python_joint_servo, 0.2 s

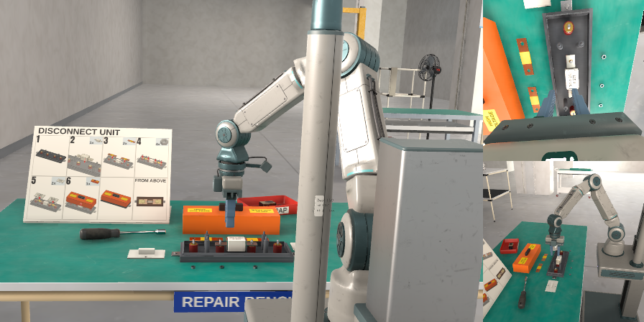R joints 7 27 45 110 -24 52 -38, 459 226 935, 0 1 -100, -100 2 0, 32. Torso joints 469. Base. Camera -860 358 1339, 98 -12 -18, -11 -99 4
arm.servo_j([0.114, 0.475, 0.790, 1.926, -0.414, 0.910, -0.671])
arm.gripper.move(0.032)
torso.move(0.469)
base.move(0.000, 0.000, 0.000)

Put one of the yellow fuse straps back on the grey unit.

arm.servo_j([0.027, 0.577, 0.753, 1.753, -0.452, 0.994, -0.653])
